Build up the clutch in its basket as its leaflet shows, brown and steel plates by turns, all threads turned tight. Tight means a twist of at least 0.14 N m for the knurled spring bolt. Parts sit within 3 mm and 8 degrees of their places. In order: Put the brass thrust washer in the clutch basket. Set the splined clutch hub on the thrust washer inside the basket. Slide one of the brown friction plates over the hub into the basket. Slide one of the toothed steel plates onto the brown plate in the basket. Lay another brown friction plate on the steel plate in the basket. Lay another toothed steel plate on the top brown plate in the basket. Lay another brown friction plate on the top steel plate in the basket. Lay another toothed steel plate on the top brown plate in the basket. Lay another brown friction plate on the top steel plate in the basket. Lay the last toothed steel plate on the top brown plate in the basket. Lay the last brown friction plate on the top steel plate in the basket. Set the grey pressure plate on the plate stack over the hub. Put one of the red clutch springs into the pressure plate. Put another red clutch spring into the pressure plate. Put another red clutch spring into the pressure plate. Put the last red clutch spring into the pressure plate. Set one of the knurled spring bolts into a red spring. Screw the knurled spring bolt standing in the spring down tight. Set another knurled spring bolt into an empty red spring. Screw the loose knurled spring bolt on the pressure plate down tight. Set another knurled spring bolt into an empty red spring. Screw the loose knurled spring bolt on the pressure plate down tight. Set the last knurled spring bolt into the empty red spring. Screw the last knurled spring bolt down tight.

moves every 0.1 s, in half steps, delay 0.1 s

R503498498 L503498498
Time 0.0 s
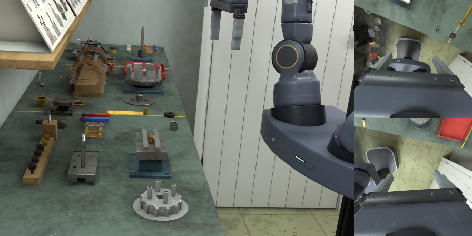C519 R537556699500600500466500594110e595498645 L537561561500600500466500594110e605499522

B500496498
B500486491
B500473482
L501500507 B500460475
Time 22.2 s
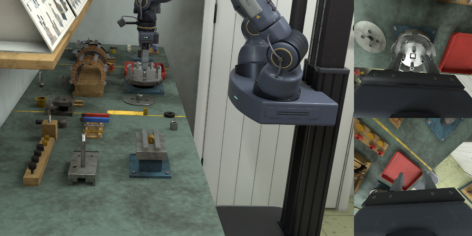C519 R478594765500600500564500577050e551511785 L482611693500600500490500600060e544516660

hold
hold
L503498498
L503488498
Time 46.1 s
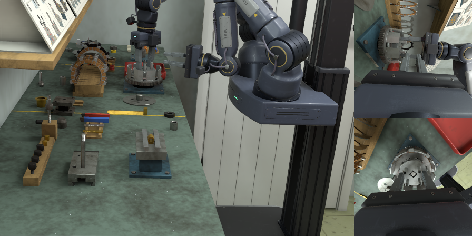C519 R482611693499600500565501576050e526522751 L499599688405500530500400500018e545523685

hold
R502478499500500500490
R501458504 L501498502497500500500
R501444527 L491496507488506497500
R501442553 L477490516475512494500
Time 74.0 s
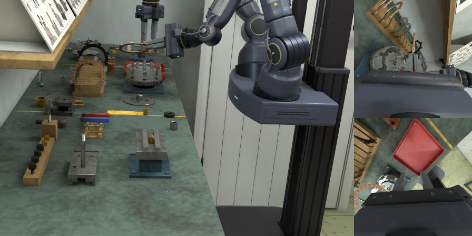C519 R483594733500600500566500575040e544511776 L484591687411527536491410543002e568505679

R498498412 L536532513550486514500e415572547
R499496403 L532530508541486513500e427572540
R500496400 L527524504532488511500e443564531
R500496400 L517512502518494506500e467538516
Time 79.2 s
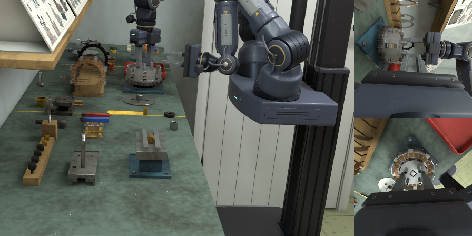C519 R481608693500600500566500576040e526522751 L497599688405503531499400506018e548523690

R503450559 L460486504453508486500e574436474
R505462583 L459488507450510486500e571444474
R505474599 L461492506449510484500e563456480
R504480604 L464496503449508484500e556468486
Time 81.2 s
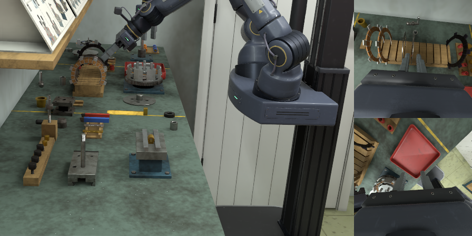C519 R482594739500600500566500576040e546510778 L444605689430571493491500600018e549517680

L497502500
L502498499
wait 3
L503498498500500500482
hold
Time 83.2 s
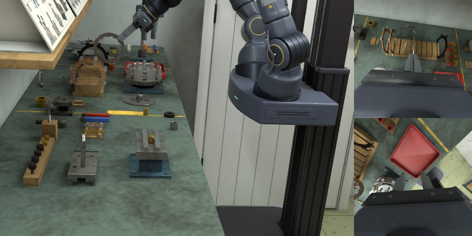C519 R483594739500600500566500576040e546510778 L461586690428569498491493599001e567503672

R502498499 L544510503551496513500
L538516503551494513500
L537514501553492512500
L538512500554490513500
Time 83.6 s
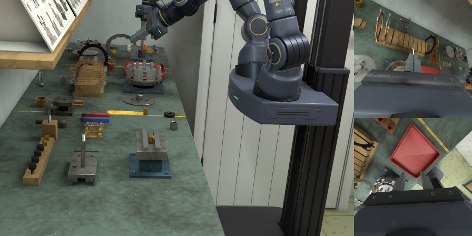C519 R482594739500600500566500576040e546511778 L471587692422559520490457590001e575501672

L537510498554490513500e489508519
L537510498551490513500
L537510498551490513500
L539512497554488513500
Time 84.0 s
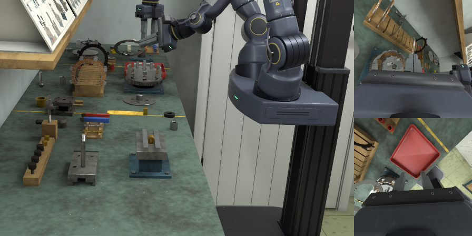C519 R482594739500600500566500576040e546510778 L478590692415541534489424565001e573502676

L537514496554488513500
R501498489 L540518496552488514500e427546530
R501498469e485506491 L539522494550486514500e420562541
R501498440501500502500e475510482 L536526494547486514500e417572541
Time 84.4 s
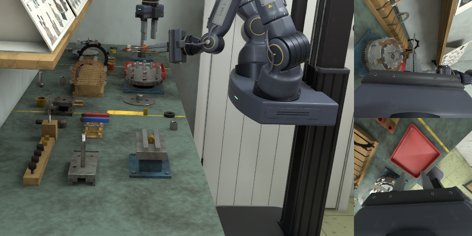C519 R482594738500600500566500576040e546511778 L487594691409518537493405529001e561508679

R500496413 L531526493540488512500e427570530
R500496398 L521518494526492507500e449552520
R501496392 L510506497e478526507
R500496395 Le497506502
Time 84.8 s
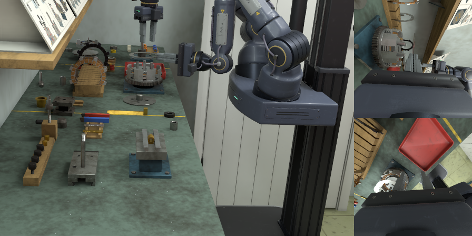C519 R482594722500600500565500576040e539513771 L493599689405501531499400501001e546522686

R500496395
R502504406 L502498499501500502500
R500518423
R501528450
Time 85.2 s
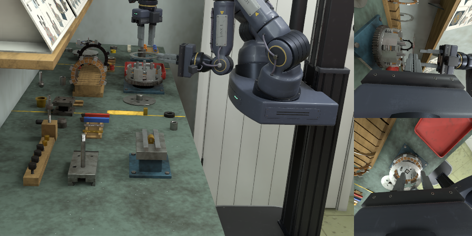C519 R482594700500600501566500575040e531517757 L493599689405500531500400500001e546522686

R501534479
R502526496
R501512502
hold
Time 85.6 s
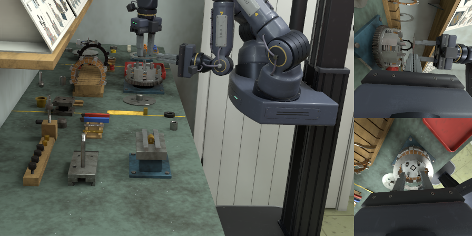C519 R482600693500600501566500576040e528520752 L493599689405500531500400499001e546523686

hold
R503498500
R503498500500500500523
R504498499
hold
R503498500
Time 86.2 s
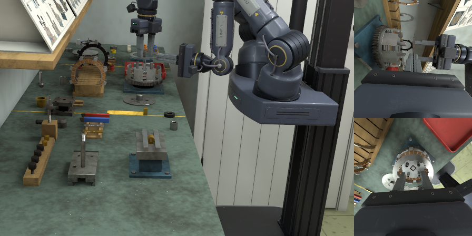C519 R482600693500600500566500575040e528519752 L493599689405500531500400499001e546523686

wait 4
L503498500500500500517
hold
hold
hold
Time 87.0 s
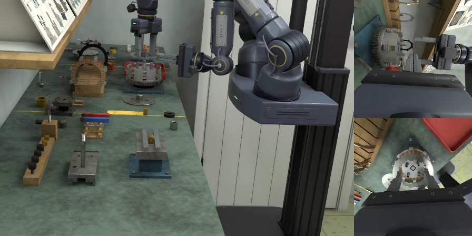C519 R482600693500600500566500575060e528519752 L493599690405500531500400500001e546522686

hold
L502500499
L507500497
L521498494
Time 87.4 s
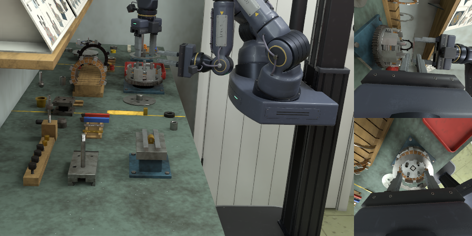C519 R482600693500600500566500576060e528519752 L493599690405500531500400500018e546523686

R503506500 L529498492
R503522500 L528500490
R501534502500502500500 L522498493
R501538502 L510498497
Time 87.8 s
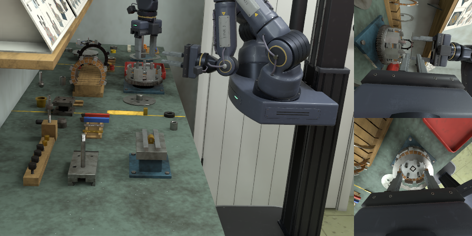C519 R482603693500600500566500576060e528520752 L498599688405500531500400500018e545523686

R503536500
R503528500
R502518499
hold
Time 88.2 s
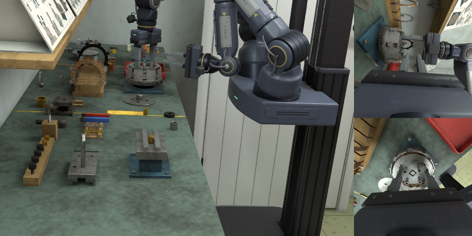C519 R482610693500600500566500575060e526522751 L499599688405500531500400500018e545524686

hold
hold
R501498502498502501500
R500498500
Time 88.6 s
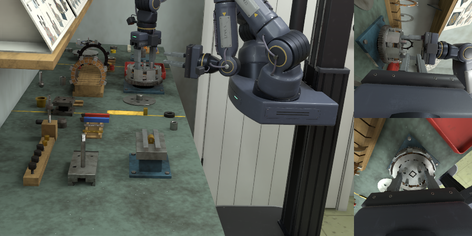C519 R482611693500600500566500575060e525522751 L499599688405500531500400499018e545524686

hold
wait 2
R503498500500500500490
hold
hold
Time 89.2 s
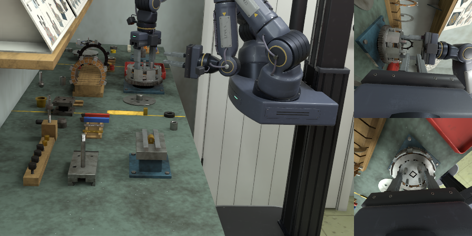C519 R482611693500600500567501574060e526522751 L499599688405500531500400499018e545524686

hold
hold
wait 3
R502480499500500500490e501500507 L489498496488502497500
R501460504 L478498492474506493500
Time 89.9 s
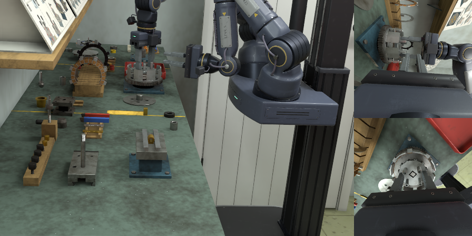C519 R482611693500600500567501574050e526522751 L499599688405500531500400499018e545524686

R502448524 L467498488461508490500e549450484
R505450547 L463500486454508488500e557448482
R505460573 L462498484450510486500e561450480
R504474589 L465498482452510485500e555456482
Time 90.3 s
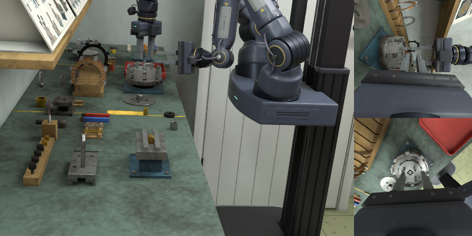C519 R482602699499600500567501574040e529519757 L492599685407515534494404526018e554515683

R505480596 L467498481452508485500
R505480596502498499500 L468498479450508486500
R505480596 L468496479450510486500
R506480587 L470496478450510486500e533486497
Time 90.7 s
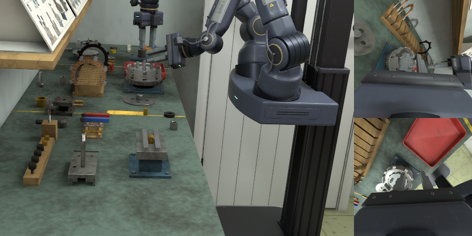C519 R482597719500600500566501575040e537514769 L484599681412537531487421559018e565507680

R505484570 L468496477450508486500e524492501
R505490547 L466496476450508486500e513494497
R502494522 L459496474452508485500e498496488
L450496473452508485500e483498475
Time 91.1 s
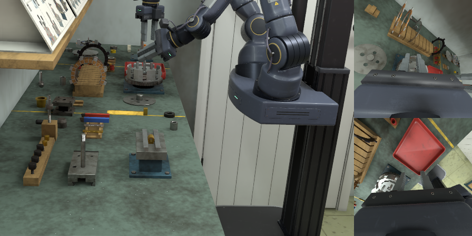C519 R483594734500600500566500575040e544511776 L476598677419556520486449585018e570504679

L439496472453508486500e464500452
L429496472454508488500
L422498473461508490500
L427504476471506492500
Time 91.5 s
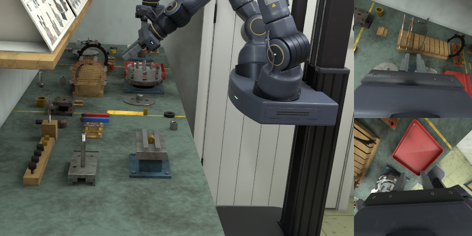C519 R483594735500600500566500575040e545511777 L463598671427568503488484598018e563504669

L442516482481504495500
L453526492490502497500
L463528496497500500500
L475524497
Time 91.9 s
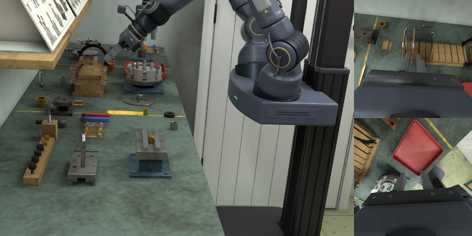C519 R483594735500600500566500575040e545511777 L449601667430571494491500600018e551510661

L489514499
hold
hold
hold
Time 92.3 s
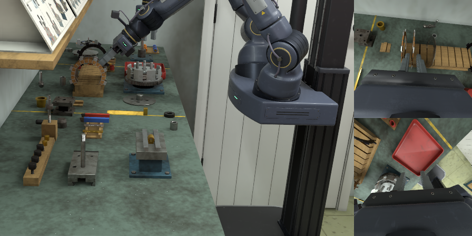C519 R483594735500600500566500575040e545511777 L445604667430571494491500600018e547513662

L502500499500500500482
hold
hold
L503498500
hold
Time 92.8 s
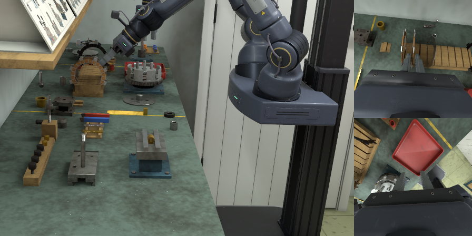C519 R483594735500600500566500575040e545511777 L445605667430571494491500600004e547513662

hold
L503494500
L504476499
L510454500
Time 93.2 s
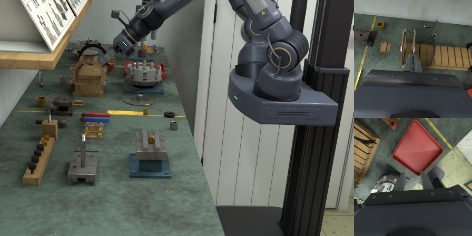C519 R483594735500600500566500575040e545511777 L445604667430571493491500600002e547513662

L534436501
L561428503
L579424509504500502500
L584434512510500503500
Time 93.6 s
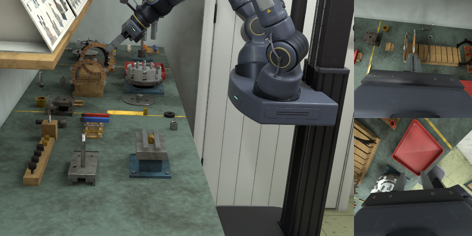C519 R483594735500600500566500575040e545511777 L454590668429570494491500600002e556506656

L576454518526498507500
L563474524542496510500
L546492525548496513500
L537506527550494511500
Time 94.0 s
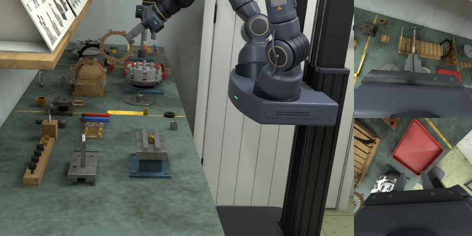C519 R483594735500600500566500575040e545511777 L467582672426567505490481598002e573499649

L535512528552494510500
L535508528551492513500
L534508527552490514500e501508568
L534510527552488514500e486512552
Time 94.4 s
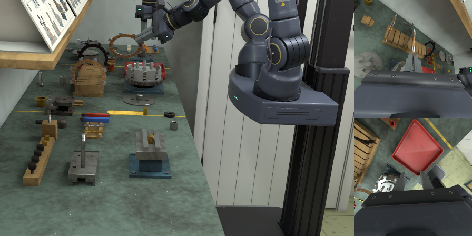C519 R483594735500600500566500575040e545511777 L476584678419552527489441580002e579498662

L536512525554490513500e472514538
L536514523554490513500e461520534
L537518524555488515500
L537522524552488514500
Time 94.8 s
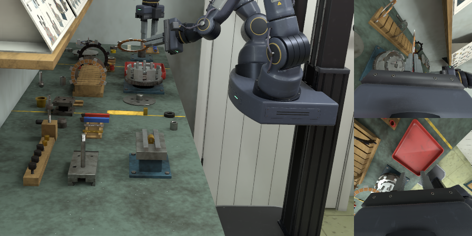C519 R483594735500600500566500575040e544511777 L483587684412531536490414550002e574501671

R500498484 L536532523552486514500
R501498463 L536540520552486514500e404578566
R501498438 L532542515546486512500
R499498416 L527538512534488511500
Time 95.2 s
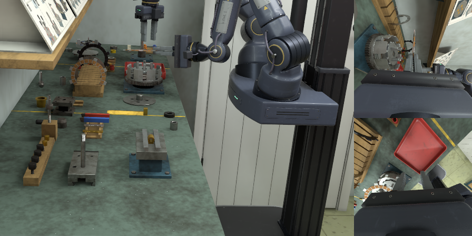C519 R483594730500600500566500575040e543511775 L491595688406508534496401513002e557512683

R499496403 L518524506522492508500
R500496400e460520450 L507508502
R500496400e460522447
R500498400
